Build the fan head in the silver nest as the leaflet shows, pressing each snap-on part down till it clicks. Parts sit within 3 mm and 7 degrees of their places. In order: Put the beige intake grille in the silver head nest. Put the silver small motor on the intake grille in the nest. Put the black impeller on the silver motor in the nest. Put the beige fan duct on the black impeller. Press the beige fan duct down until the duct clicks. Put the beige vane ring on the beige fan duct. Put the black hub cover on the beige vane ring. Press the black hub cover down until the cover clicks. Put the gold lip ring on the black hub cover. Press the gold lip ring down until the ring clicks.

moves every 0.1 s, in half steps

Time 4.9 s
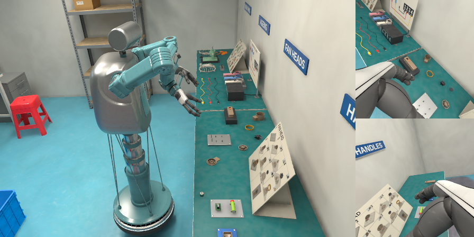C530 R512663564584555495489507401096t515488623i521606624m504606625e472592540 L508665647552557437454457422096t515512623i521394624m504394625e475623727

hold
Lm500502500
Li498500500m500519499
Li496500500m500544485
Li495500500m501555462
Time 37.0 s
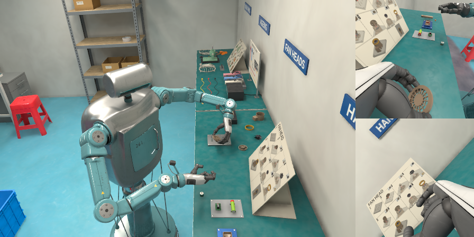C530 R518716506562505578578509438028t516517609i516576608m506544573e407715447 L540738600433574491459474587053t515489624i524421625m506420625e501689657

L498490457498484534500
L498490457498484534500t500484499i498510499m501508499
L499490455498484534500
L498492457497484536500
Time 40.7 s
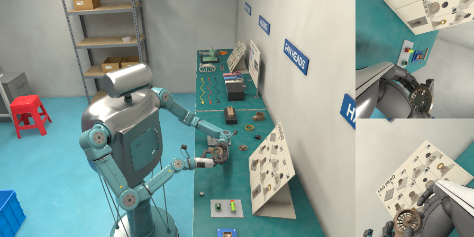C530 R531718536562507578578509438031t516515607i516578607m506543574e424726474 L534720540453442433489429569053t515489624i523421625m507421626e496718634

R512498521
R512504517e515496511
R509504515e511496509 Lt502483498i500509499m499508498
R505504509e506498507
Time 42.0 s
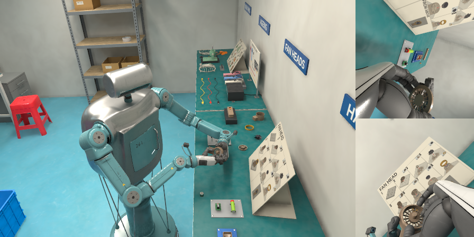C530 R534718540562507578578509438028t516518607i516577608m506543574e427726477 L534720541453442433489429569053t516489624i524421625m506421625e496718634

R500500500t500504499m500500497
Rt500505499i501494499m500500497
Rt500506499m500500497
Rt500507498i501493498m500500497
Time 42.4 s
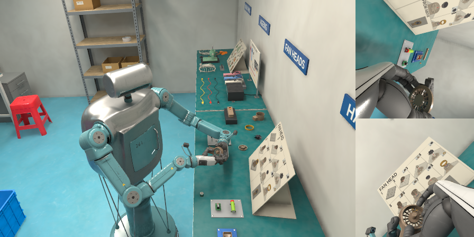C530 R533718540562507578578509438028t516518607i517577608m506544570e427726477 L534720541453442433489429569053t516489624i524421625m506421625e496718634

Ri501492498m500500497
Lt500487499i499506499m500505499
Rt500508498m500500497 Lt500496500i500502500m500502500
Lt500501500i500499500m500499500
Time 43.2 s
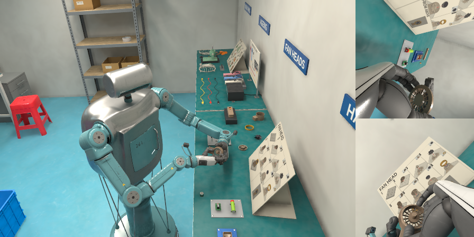C530 R533718540562507578578509438027t516518607i517577608m506544564e427726477 L534720540453442433489429569059t516492624i524418625m506418625e496718634

Lt499508500i500490500m500490500
Lt499505500
hold
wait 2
L502500501
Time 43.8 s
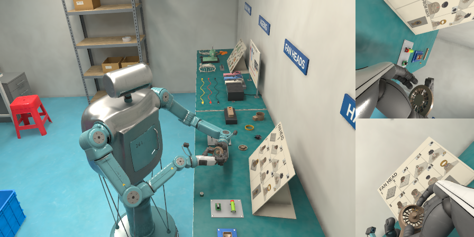C530 R534718540562507578578509438028t516518607i517577608m506545563e427726477 L534720540453442433489429569074t515498625i524409625m506409625e496718634

R496496494 L505506509
R492490488 L512510517
R489490482497500501500 L520506529
R488494479497498503500 L527490537500496496500
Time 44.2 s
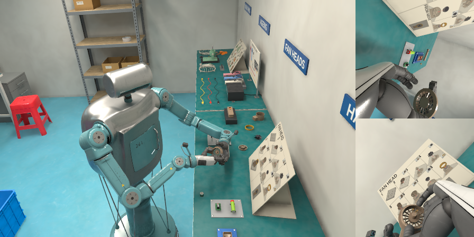C530 R532717538562507578578509438028t516518607i517577608m506545563e426725474 L536721543453442433489429569074t515498625i524409625m506409625e496718634

R493500481491496505500 L526460539500488487500e502472538
R497508483486496507500 L523428537499482478500
R499516484482496510500 L521408536499478473500
R500524485482494511500 L522402534500474471500
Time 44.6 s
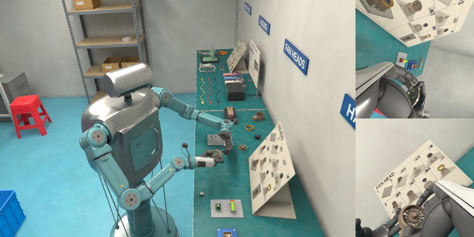C530 R531719534559517579579507439028t516518607i517577608m506545563e427721467 L542709552453449428471432567074t515498625i524409625m506409625e496711644

R503526484479494512500 L522406534498474471500
R502526481477494511500 L523416537498476471500
R500526480477494511500 L524434540502476472500
R502528481479494512500 L523450537505476474500
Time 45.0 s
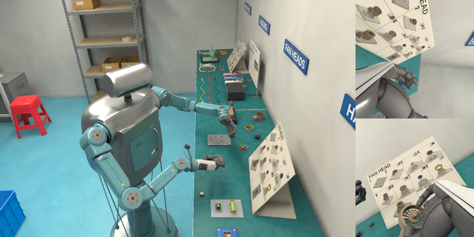C530 R531724531555532577581505441028t516518607i517577608m506545563e431714461 L546693558457458420448440560074t515498625i524409625m506409625e493703654

R502526481478494514500e524460471 L518464533511476476500
R501526483476494513500e525458474 L517472530517476477500
R501526483477492511500 L515480529519476478500
R501526483477492511500 L515484529519476478500
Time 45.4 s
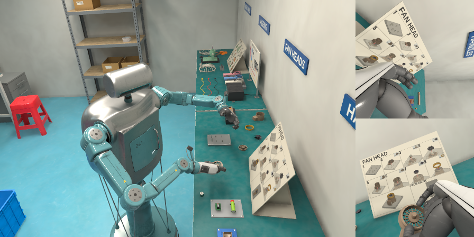C530 R531731526547551572583502445028t516518607i517577608m506545563e435706456 L551686565467476409426446541074t515498625i524409625m506409625e489696661

R501528483476494513500 L516490532519476478500
R503528484478494514500 L516492532519476478500
R503526484479494512500 L516498532519476478500
R503526484477494511500 L519502531520476476500
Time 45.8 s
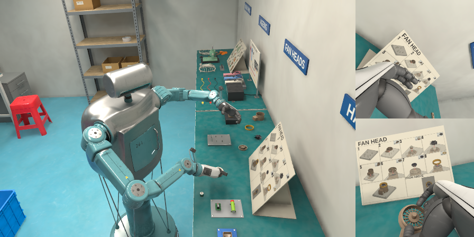C530 R531737523539564566585502448028t516518607i517577608m506545563e439700454 L554685571480491402414454522074t515498625i524409625m506409625e484690666

R501528483477494511500e522468499 L518510533518476475500
R500526485479494512500e524468500 L518518533519476478500
R501522487480494510500 L516526532519474478500e475478515
R501522487482494510500 L517532530519474478500
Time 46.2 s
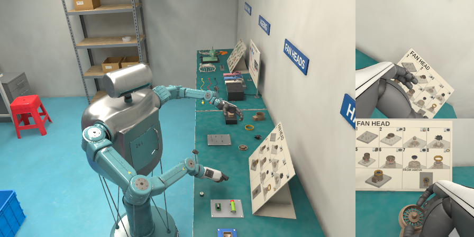C530 R531744519530578555588501452028t516518607i517577608m506545563e444694454 L559689579500509400405470497075t515498625i524409625m506409625e478687669

R503518488485496509500 L517538530520476481500
R502516492488498508500 L517546530523476484500
R502508496491498505500 L517552530527476488500
R500506496494498504500 L517558530529474494500
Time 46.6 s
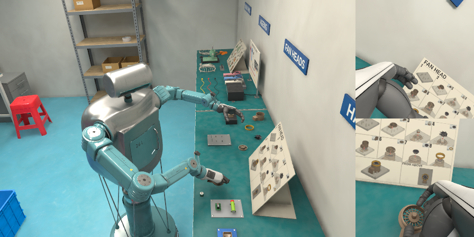C530 R531747517524584548589501454028t516518607i517577608m506545563e446692455 L563699585519524405404484477075t515498625i524409625m506409625e473691669

R499504497 L517566530528474496500
L516574527528474496500
L516578527528476496500
L515574525526478496500
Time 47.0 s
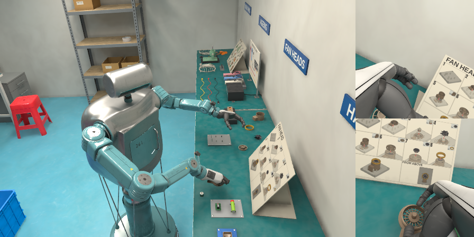C530 R531748517523585547589501454028t516518607i517577608m506545563e447691455 L568714591537542417410494457075t515498625i524409625m506409625e469705662

L511560518521484498500
L508542512513488500500
L504520506507494499500
hold
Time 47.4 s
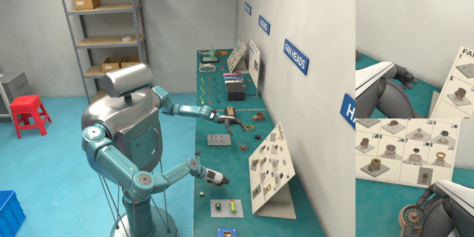C530 R531748517523585547589501454028t516518607i517577608m506545563e447691455 L570724594544549425414499449075t515498625i524409625m506409625e466712657

L500500500
hold
hold
B498506503
B495517509
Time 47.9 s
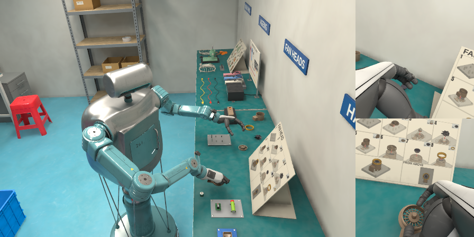C530 R532748517523585548589501455028t516518607i517577608m506545563e447691456 L570724595545550426414500448075t515498625i524409625m506409625e466712658

B491529516
B488540522
B485549526
B483555529
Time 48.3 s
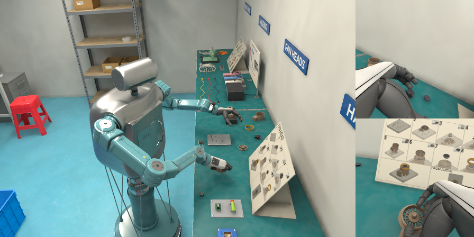C530 R540748546520585549592501461028t516518607i517577608m506545563e458691475 L572724627550550429418500442075t515498625i524409625m506409625e465712677

B481559532
B480560533
B480560533
B482557531
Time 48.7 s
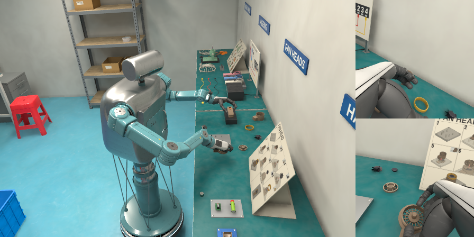C530 R547748586515585551596501471028t516518607i517577608m506545563e473691507 L571724670557550434424500434075t515498625i524409625m506409625e459712709

B484551528
B487543523
B490533518
B493522513
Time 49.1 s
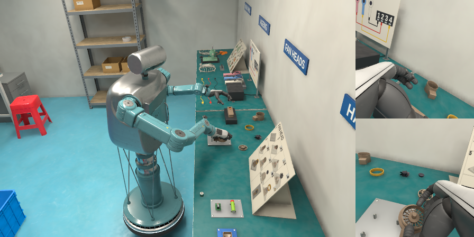C530 R550748613511585551597501477028t516518607i517577608m506545563e482691532 L568724698561550438429500430075t515498625i524409625m506409625e454712732

B496511506
hold
hold
hold
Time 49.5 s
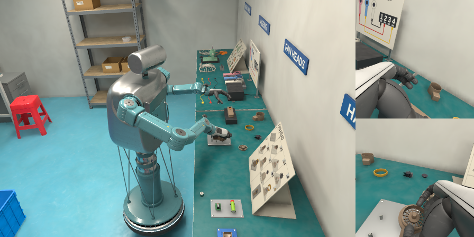C530 R550748615511585552597501477028t516518607i517577608m506545563e482691535 L568724700561550439429500429075t515498625i524409625m506409625e452712735

hold
hold
hold
R496500514
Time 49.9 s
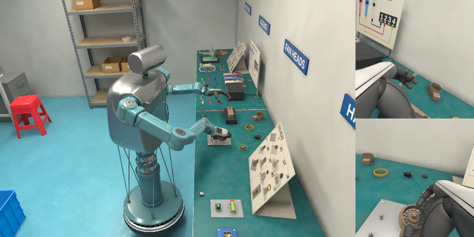C530 R550748615511585552597501478028t516518607i517577608m506545563e483691535 L568724700561550439429500429075t515498625i524409625m506409625e452712735

R492500532
R489500548
R487504551501502498500
R491510540
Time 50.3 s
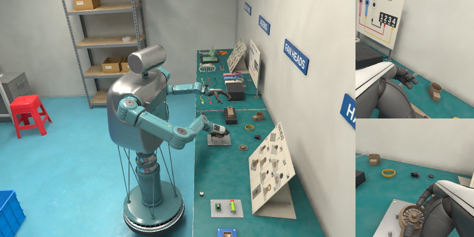C530 R547748625512585552597501477028t516518607i517577608m506545563e484694541 L568724700561550439429500429075t515498625i524409625m506409625e452712735

R494518523
R498520510
R498520504e499504506
R500518500
